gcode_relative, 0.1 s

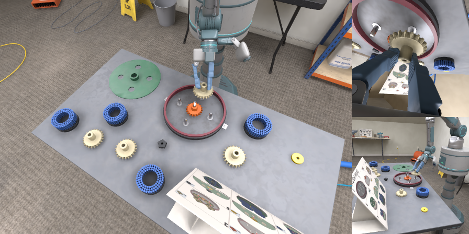R 497 183 101, 57 34 -74, -51 86 0, 26. Base. Camera 965 369 694, -41 -31 -86, -55 84 -5

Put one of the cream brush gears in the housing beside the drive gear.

G91 G1 X0.2 Y-0.4 Z-9.7 A-0.1 B0.0 C0.5 S0.4
